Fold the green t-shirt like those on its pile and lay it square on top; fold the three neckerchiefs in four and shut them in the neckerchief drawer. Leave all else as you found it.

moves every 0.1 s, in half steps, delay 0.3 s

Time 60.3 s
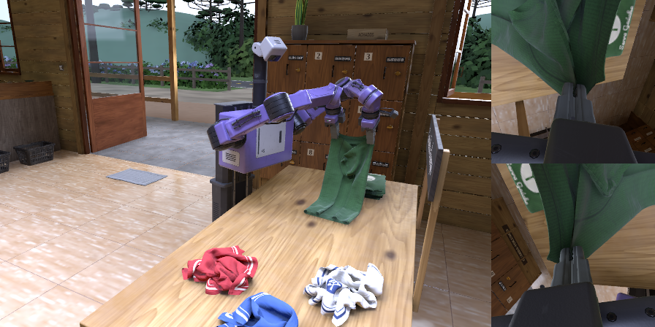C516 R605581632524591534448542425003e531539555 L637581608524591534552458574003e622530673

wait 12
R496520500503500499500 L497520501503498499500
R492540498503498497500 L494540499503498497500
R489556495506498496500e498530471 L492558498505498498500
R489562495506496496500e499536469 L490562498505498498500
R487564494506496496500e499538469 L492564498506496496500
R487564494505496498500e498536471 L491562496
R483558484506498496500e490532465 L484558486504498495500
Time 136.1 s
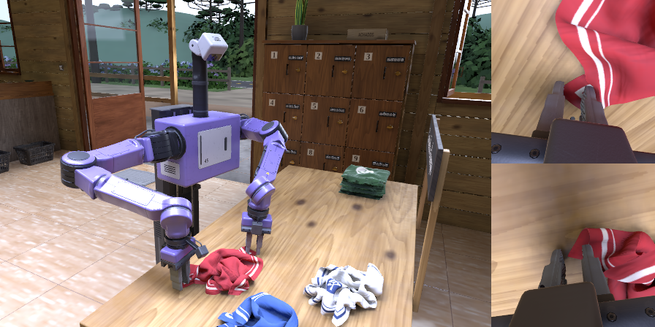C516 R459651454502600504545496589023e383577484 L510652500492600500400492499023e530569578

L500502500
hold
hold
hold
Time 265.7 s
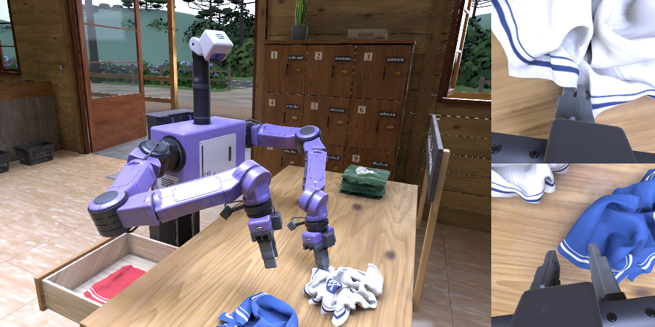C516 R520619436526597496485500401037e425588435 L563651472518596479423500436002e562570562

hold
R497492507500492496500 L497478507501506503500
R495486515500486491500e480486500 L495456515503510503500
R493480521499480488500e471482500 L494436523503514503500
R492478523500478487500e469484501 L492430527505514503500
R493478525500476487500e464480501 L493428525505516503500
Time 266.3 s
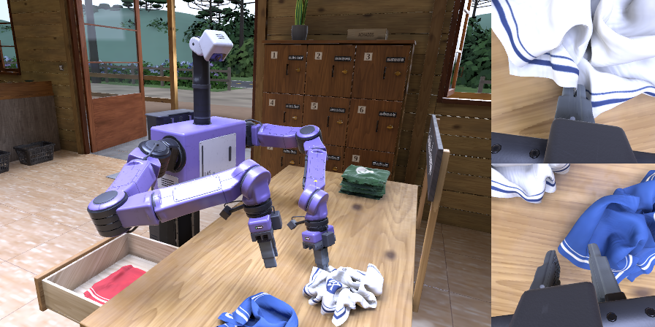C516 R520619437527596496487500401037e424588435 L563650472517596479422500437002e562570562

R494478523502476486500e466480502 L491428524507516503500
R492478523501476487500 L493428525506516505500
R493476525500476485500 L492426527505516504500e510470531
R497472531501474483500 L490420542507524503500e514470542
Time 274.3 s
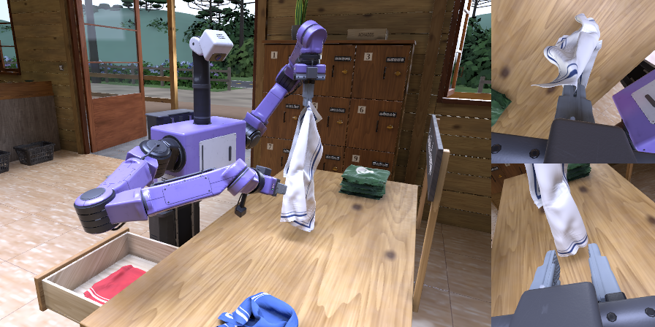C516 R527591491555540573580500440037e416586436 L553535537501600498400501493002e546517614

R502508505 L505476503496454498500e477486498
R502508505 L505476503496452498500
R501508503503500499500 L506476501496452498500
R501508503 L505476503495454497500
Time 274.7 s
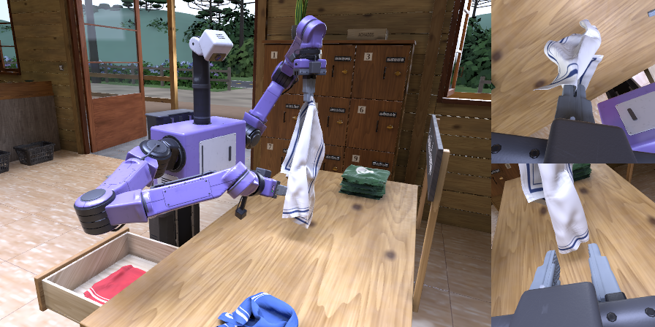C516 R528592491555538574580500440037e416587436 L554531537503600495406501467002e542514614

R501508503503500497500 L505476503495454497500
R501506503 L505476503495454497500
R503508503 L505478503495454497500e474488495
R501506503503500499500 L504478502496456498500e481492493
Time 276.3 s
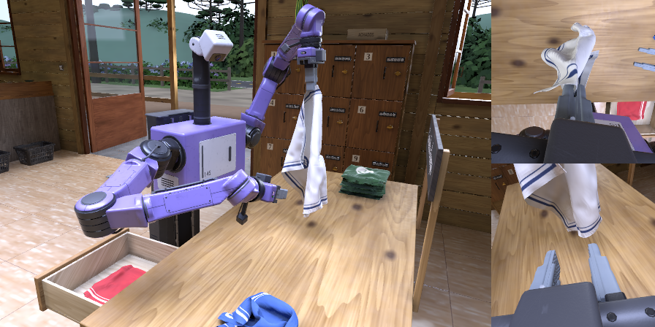C516 R528595492556535575580500440037e416589437 L556523538508599493438500422002e532509613

hold
hold
hold
hold
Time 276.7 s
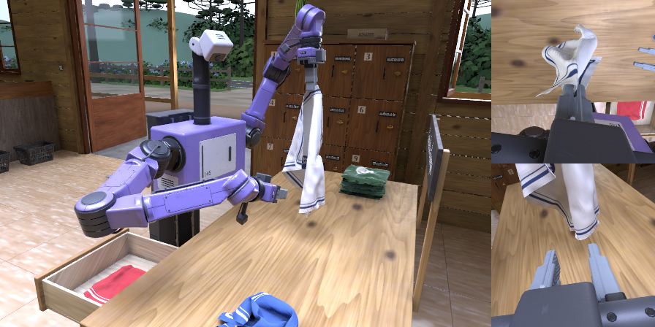C516 R528595492556535575580500440037e416589437 L556523538508599493438500422002e532509613

hold
hold
hold
hold
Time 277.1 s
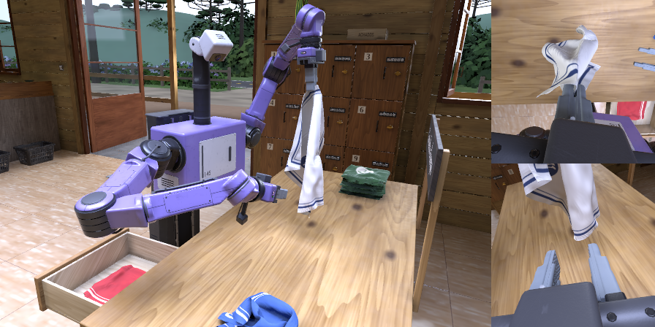C516 R528595492556535575580500440037e416589437 L556523538508599493438500422002e532509613

hold
hold
hold
hold
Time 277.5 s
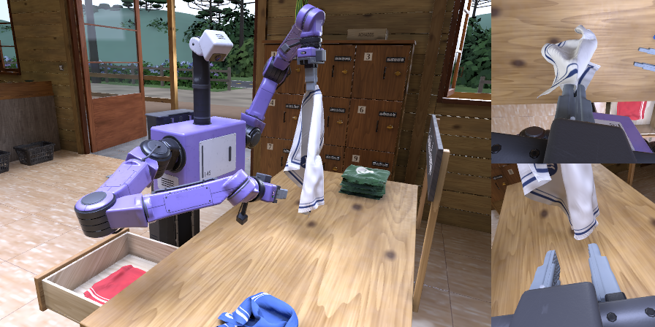C516 R528595492556535575580500440037e416589437 L556523538508599493438500422002e532509613

hold
hold
hold
hold
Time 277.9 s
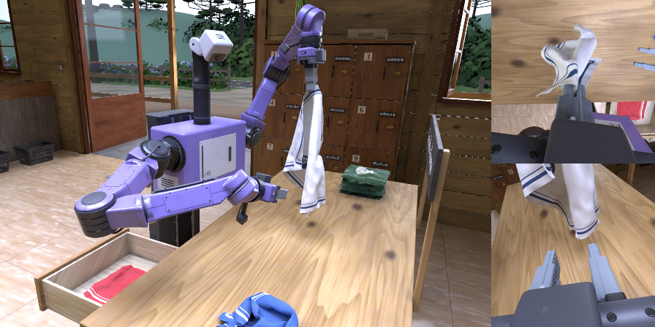C516 R528595492556535575580500440037e416589437 L556523538508599493438500422002e532509613

hold
hold
R517480525509490495497
R535462549518482489500
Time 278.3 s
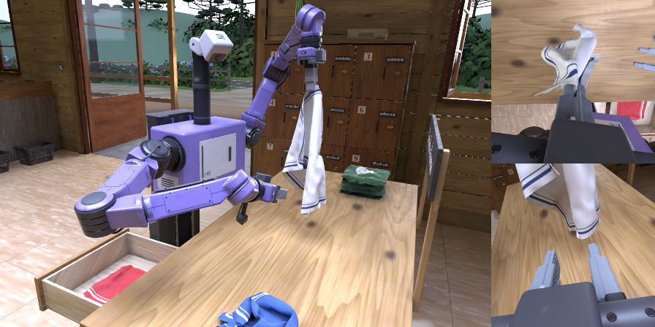C516 R528595492556535575580500440037e416589437 L556523538508599493438500422002e532509613

R550446569525474485500
R555442576527472484500
R554440578529472485500e613548517
R551442576529474485497
R542458572521480488500
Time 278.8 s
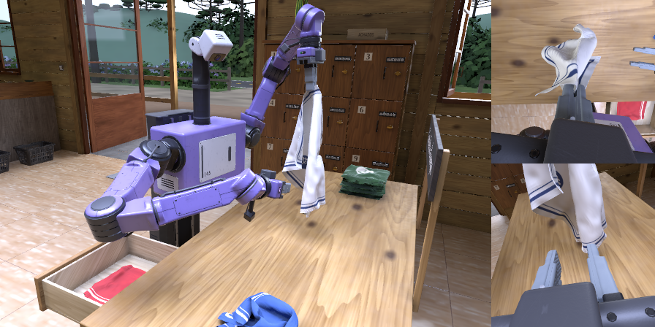C516 R532591498551526582585501447034e424593436 L556523538508599493438500422002e532509613

R535478567
R530494564
R526502563
R524504564
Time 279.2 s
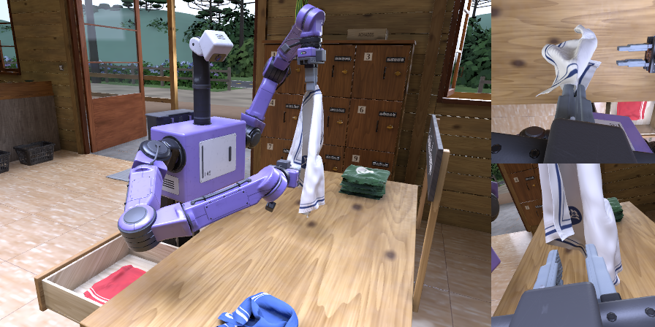C516 R541582510540510591592500460031e441599439 L556523538508599493438500422002e532509613

R522506558e537506515
R516504542e527506513
hold
R503500508
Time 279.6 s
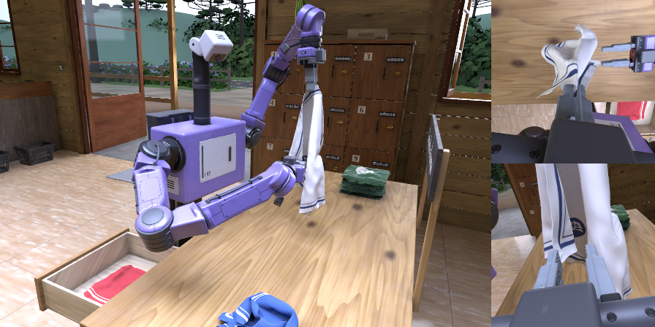C516 R546581522538507592593500462031e451601442 L556523538508599493438500422002e532509613

R499500502500500500497
hold
hold
hold
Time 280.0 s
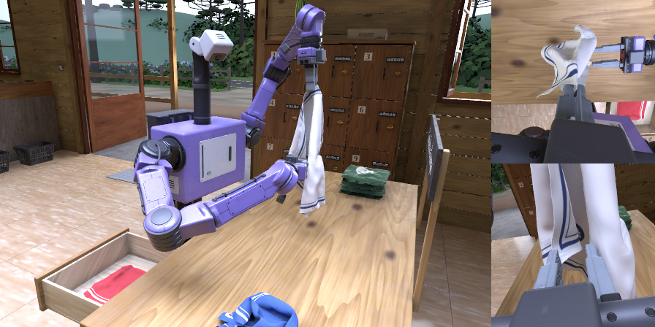C516 R548582526538507592592500462031e453601443 L556523538508599493438500422002e532509613

hold
hold
R494498489500500500508
R489498477500500500514
R484498468
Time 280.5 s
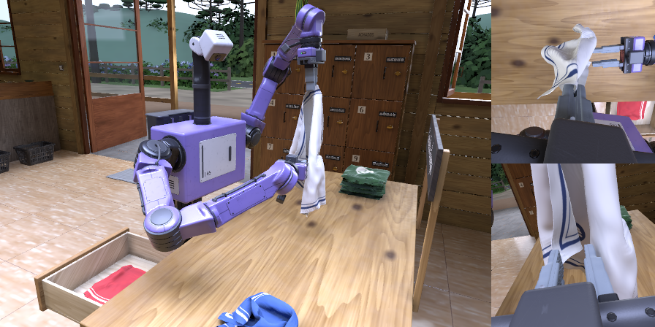C516 R548582526538507592592500462028e453601443 L556523538508599493438500422002e532509613

R481498465500502500506
R479496464
R481498465500500500500
R488496474
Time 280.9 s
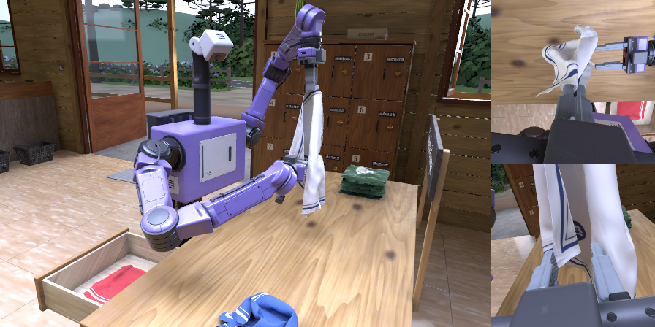C516 R546581522538507592592500462048e450601442 L556523538508599493438500422002e532509613

R493498486
hold
hold
hold
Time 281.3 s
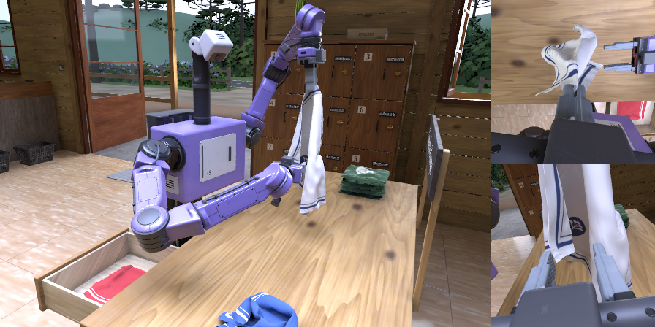C516 R543581517538507592592500461048e446600440 L556523538508599493438500422002e532509613

hold
hold
hold
hold
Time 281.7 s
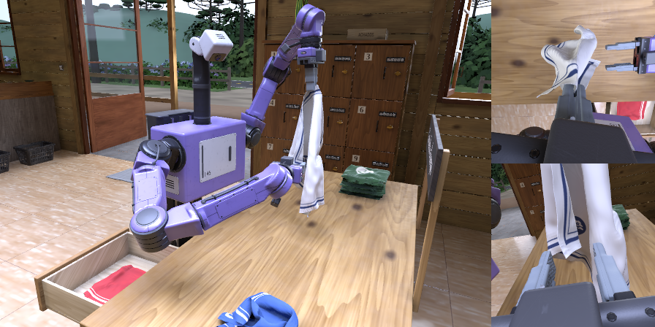C516 R543581517538507592592500462048e446600440 L556523538508599493438500422002e532509613

hold
hold
hold
hold
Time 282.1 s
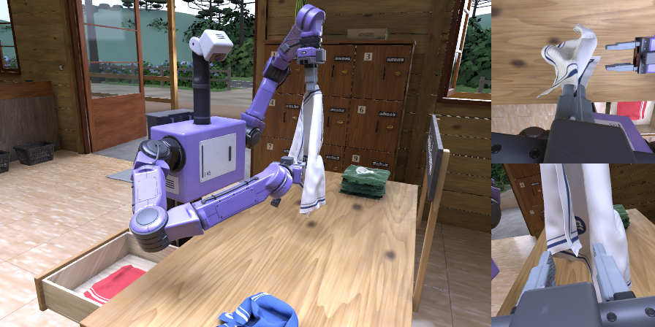C516 R543581517538507592592500462048e446600440 L556523538508599493438500422002e532509613

hold
hold
hold
hold
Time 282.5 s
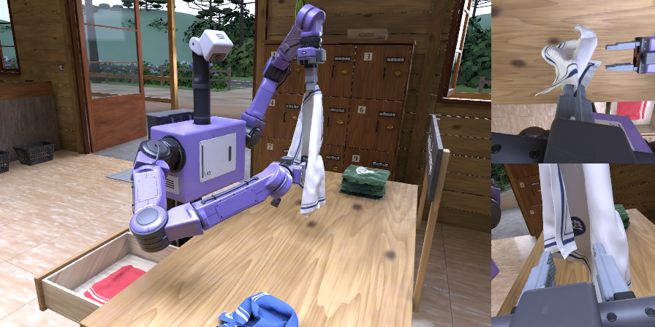C516 R543581517538507592592500462048e446600440 L556523538508599493438500422002e532509613

hold
hold
hold
hold
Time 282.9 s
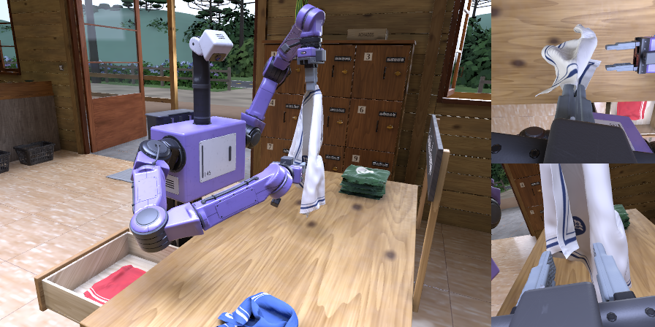C516 R543581517538507592592500462048e446600440 L556523538508599493438500422002e532509613

R492500507500504500504
R488498517500508500500
R494500528
R505502537e513506506
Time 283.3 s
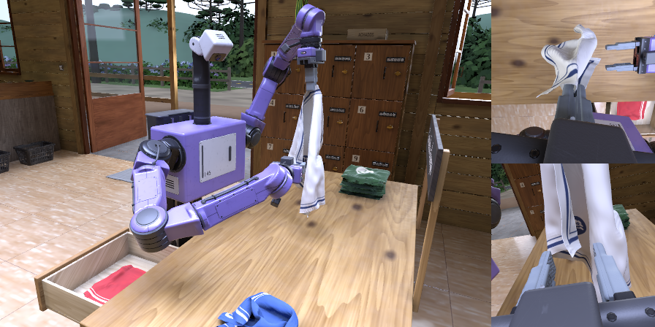C516 R543581517538507592592500462048e446600440 L556523538508599493438500422002e532509613

R515502544
R519504546
R514502533
R507502519
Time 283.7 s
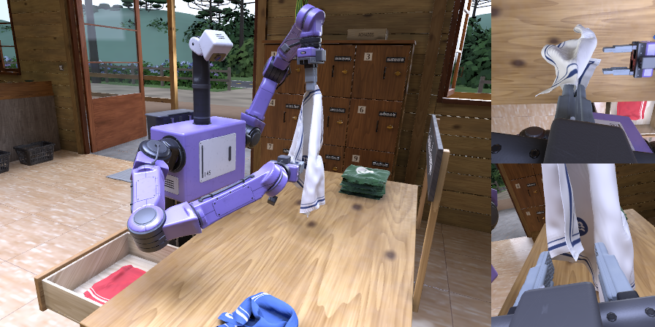C516 R543581521541507591591500459052e446600441 L556523538508599493438500422002e532508613

hold
hold
L500500500
hold
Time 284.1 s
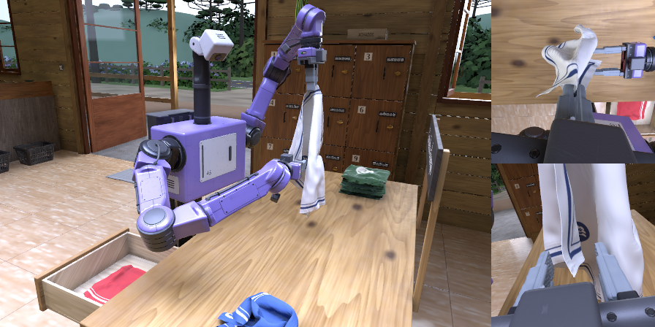C516 R545581526541507591591500459052e449601441 L556523538508599493438500422002e532508613

hold
R500500500500500500460
R500500500500500500460
R500500500500500500462
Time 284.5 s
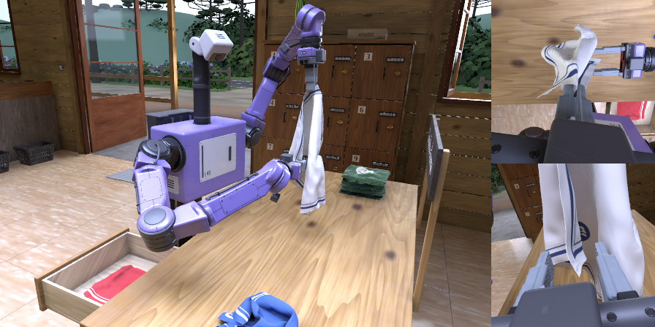C516 R545581527541507591591500458052e449601441 L556523538508599493438500422002e532508613

hold
hold
hold
hold
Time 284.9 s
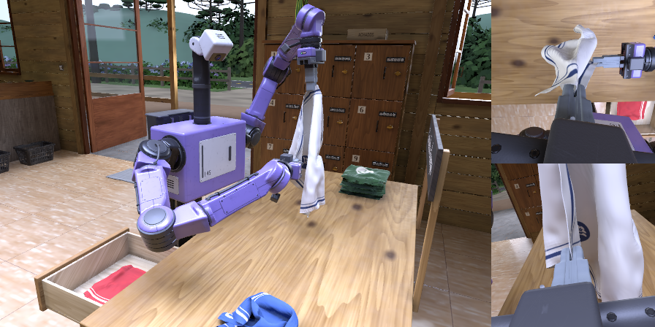C516 R545581527541507591591500458002e450601441 L556523538508599493438500422002e532508613

hold
R492488483490506502500 L501504498501488503500
R486476469481510502500 L503508495501474507500
R479464455472514503500 L503510493502466510500
R476462452471516502500 L502510492502462510500
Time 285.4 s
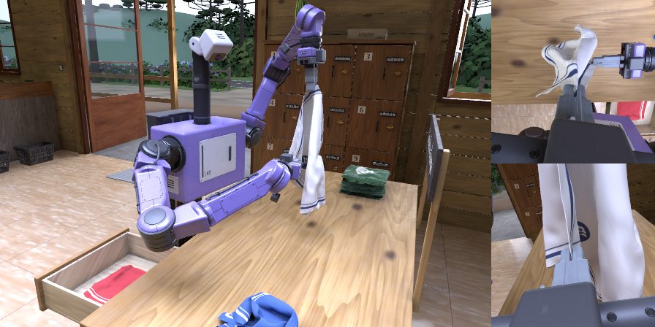C516 R545581527541507591591500458002e450601441 L556523538508599493438500422002e532508613

R475460449470516504500 L502510492502462510500
R477460450470516504500e460434482 L503510493502460510500
R477460450470516504500 L504510491501462512500
R477460450470514504500 L506512492501462512500e499500484
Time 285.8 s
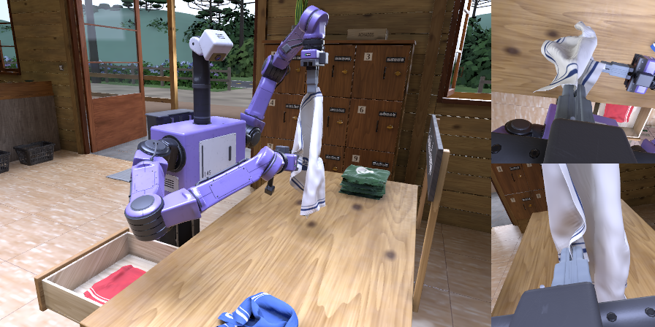C516 R541575519549522584587494451002e443588436 L557525537504600496456498410002e530507610

R475460449473512510500 L504514491500464509500e509506491
R476458447475508515500 L504516491499468506500e517510497
R477456445479508521500 L504516491498470504500e515508500
R476456447480506524500 L504518491499472502500e517508501
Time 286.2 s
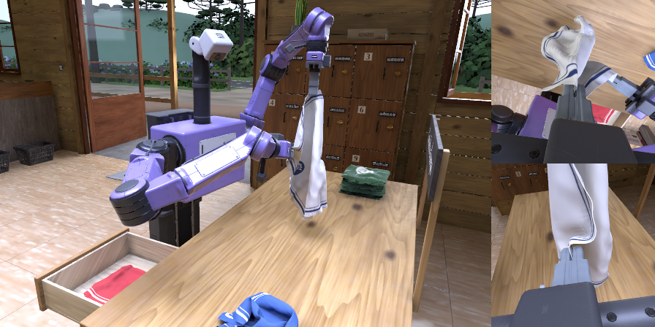C516 R538570512554535576583488446002e438580435 L557526535499600497473497404002e529506608

R476456447480506524500 L505520489499470502500e521508503
R476456447480506524500 L503518488499472502500e524510505
R477456445480506524500 L505518489498472504500e524512505
R477456445480506524500 L504518491498472504500e519510502
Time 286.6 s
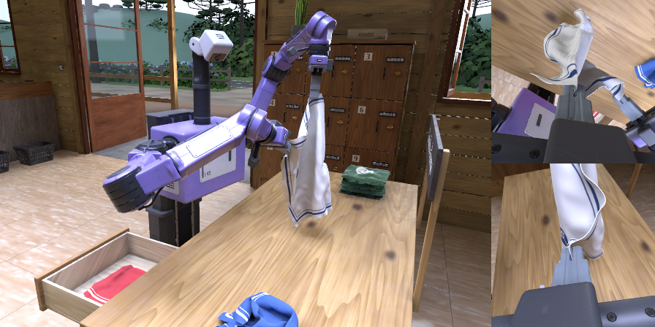C516 R534563503552550569582492444002e435572434 L558529534497600496490496401002e531508608

R475456444480506524500 L504518491498472504500e518510504
R476456447480506524500 L502518490498470504500e519510502
R480454451476504524500 L504520486498468504500e517508501
R488454459474502523500 L505522485498466504500
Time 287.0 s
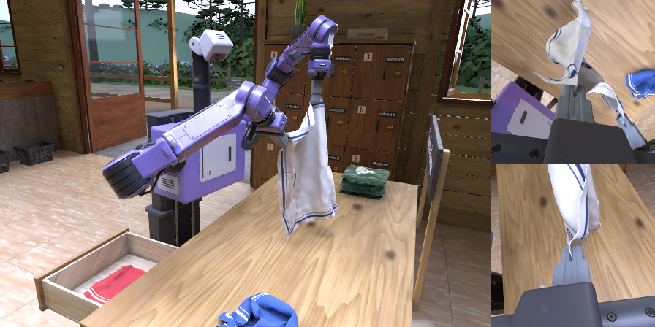C516 R529555493546565560581497441002e436562435 L559533532496600495508495400002e536510608

R493454464470500522500 L508524484498466504500
R495454467470500522500 L508526484498466504500
R495452467468500521500 L508526484497466505500
R494454469470502522500 L505524485498466504500
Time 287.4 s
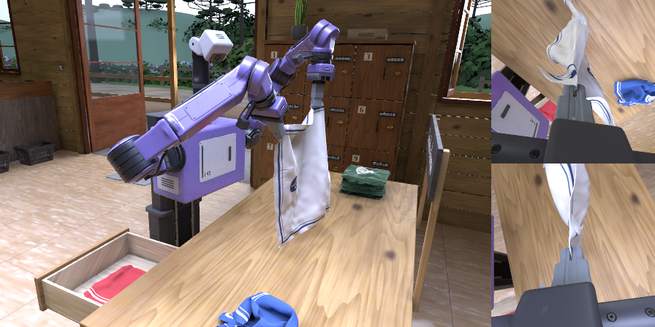C516 R526549486538577551580500440002e438555437 L559535530495600494524495403002e537511608

R495466478478502514500 L503516488498476504500
R497482488
hold
hold
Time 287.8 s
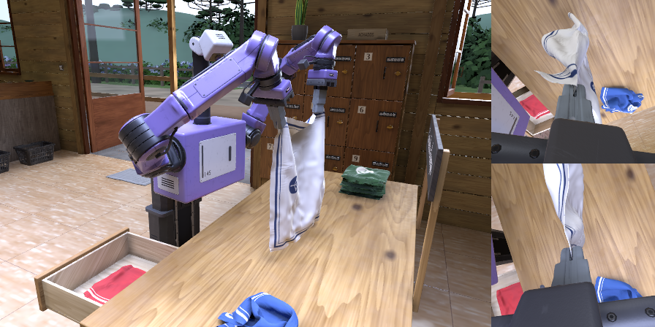C516 R526541481528588538580500440002e444543443 L560540527494600492542495409002e537510607

L500500500
hold
hold
hold
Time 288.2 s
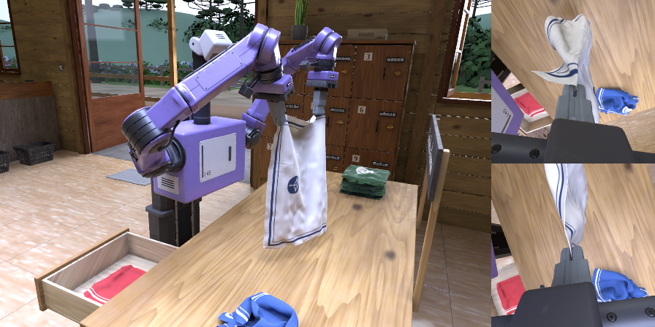C516 R525540480527590535580499440002e445540445 L560540527494599491545495411002e537510607

hold
hold
hold
hold
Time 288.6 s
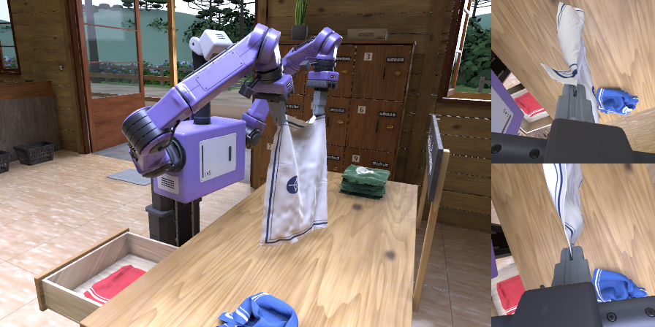C516 R525540480527590535580499440002e445540445 L560540527494599491545495411002e537510607

hold
hold
hold
hold
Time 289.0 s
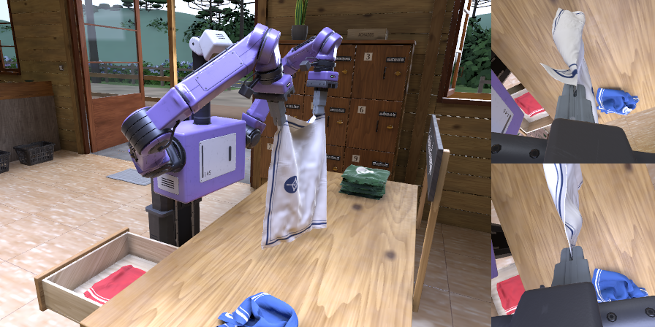C516 R525540480527590535580499440002e445540445 L560540527494599491545495411002e537510607

hold
hold
hold
hold
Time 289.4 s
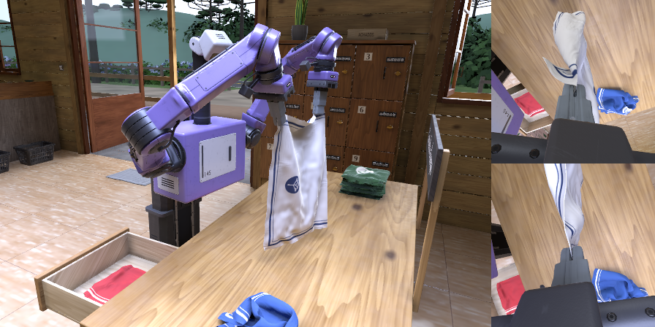C516 R525540480527590535580499440002e445540445 L560540527494599491545495411002e537510607

hold
hold
hold
hold
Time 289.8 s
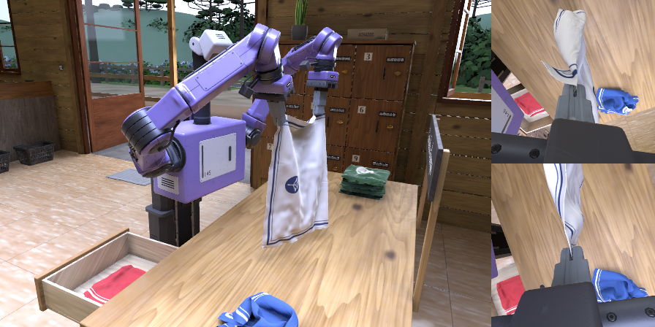C516 R525540480527590535580499440002e445540445 L560540527494599491545495411002e537510607

hold
hold
hold
hold
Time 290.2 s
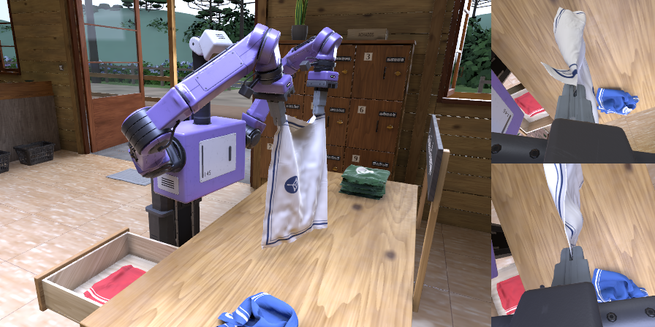C516 R525540480527590535580499440002e445540445 L560540527494599491545495411002e537510607

hold
hold
hold
hold
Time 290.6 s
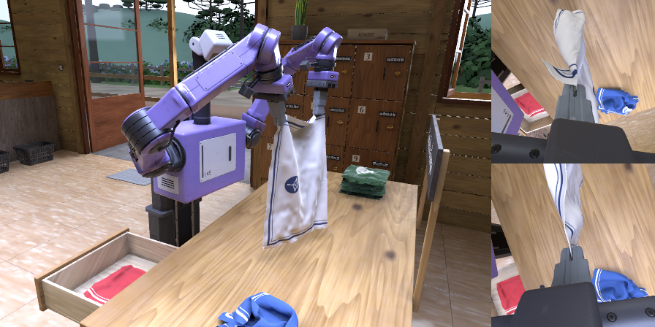C516 R525540480527590535580499440002e445540445 L560540527494599491545495411002e537510607

hold
L499500502500500500509
L501500503
L504498506500498500500
L508498510500496500500
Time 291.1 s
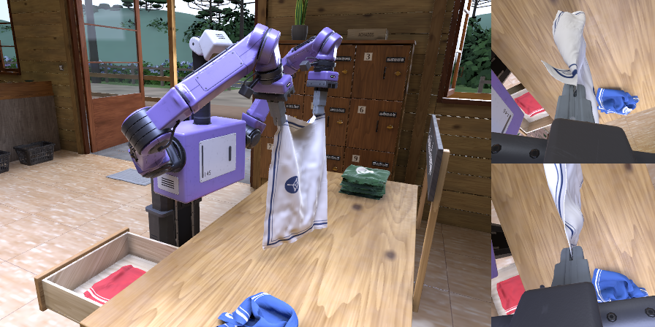C516 R525540480527590535580499440002e445540445 L560540527494599491545495411002e537510607

L511500514
L510500516499496502500
L512500517499496502500
L512498517499496502500
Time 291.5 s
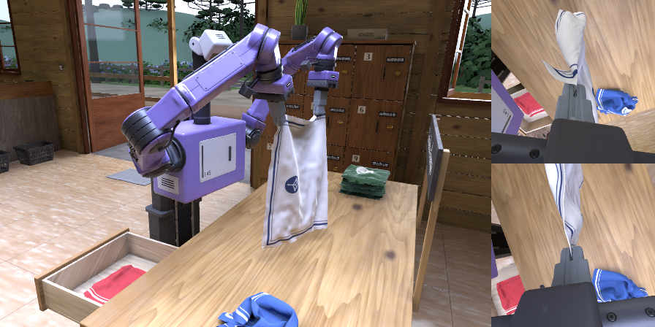C516 R525540480527590535580499440002e445540445 L561540528494599491546495411002e537510608

L512500517499496502500e510506518
L510500516497494501500e510506518
L510500518
L511500518499496502500
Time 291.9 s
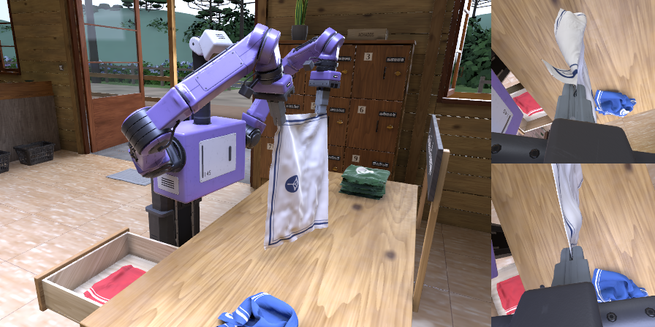C516 R525540480527590535580499440002e445540445 L563540531493599491548495412002e538511610

L511500518499496502500
L512500517499496502500
L512500517500496500500
L512500517500496500500
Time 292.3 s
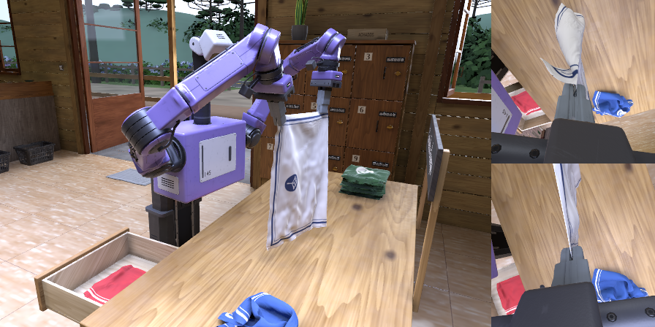C516 R525540480527590535580499440002e445540445 L565540533492599489550495414002e539512613

L509500513
hold
hold
hold
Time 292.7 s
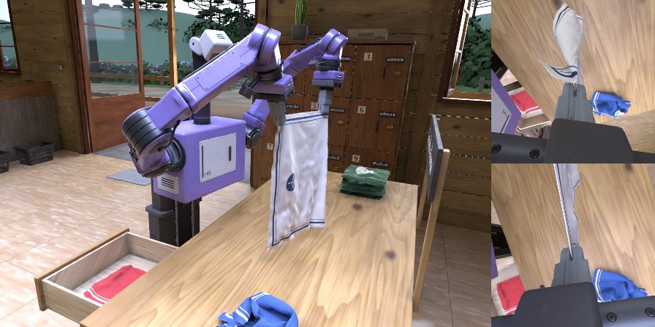C516 R526540480527590535580499440002e445540445 L567540536492599488552494415002e539512615

hold
hold
hold
hold
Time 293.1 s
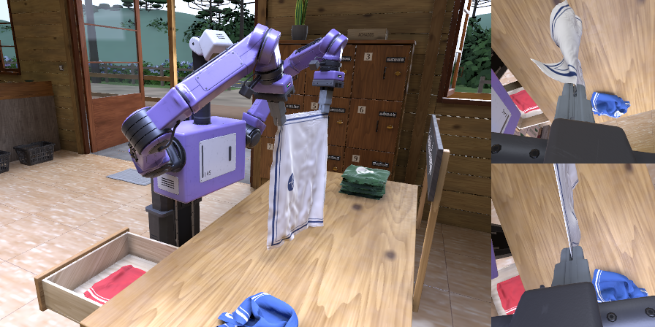C516 R526540480527590535580499440002e445540445 L567540536492599488553494415002e539512615

hold
hold
hold
hold
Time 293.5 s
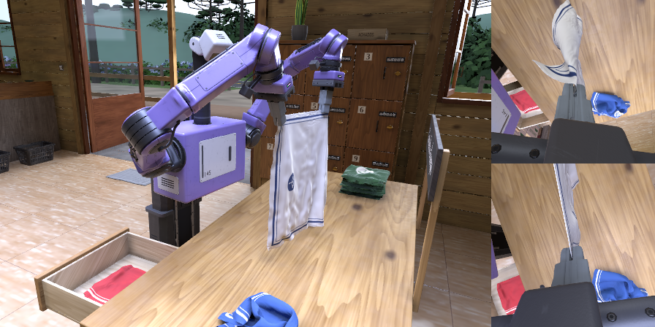C516 R526540480527590535580499440002e445540445 L567540536492599488553494415002e539512615

hold
hold
hold
hold
